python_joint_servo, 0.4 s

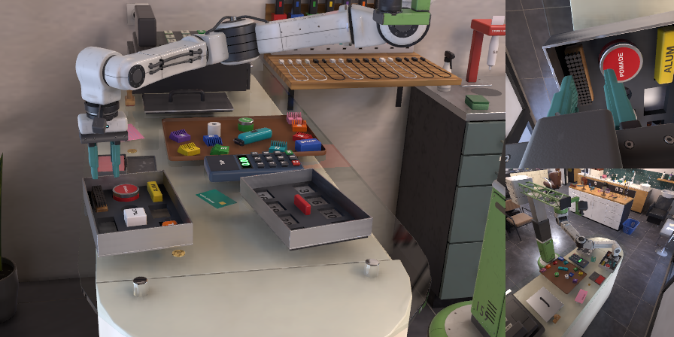R joints 21 79 -86 66 78 -89 128, 989 70 1080, 1 0 -100, -99 -13 -1, 33. Torso joints 586. Base. Camera 951 1457 1660, -18 -90 -38, -98 18 3
arm.servo_j([0.360, 1.372, -1.497, 1.159, 1.355, -1.554, 2.232])
arm.gripper.move(0.033)
torso.move(0.586)
base.move(0.000, 0.000, 0.000)

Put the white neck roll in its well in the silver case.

arm.servo_j([0.737, 1.330, -1.536, 1.599, 1.330, -1.610, 2.305])
arm.gripper.move(0.051)
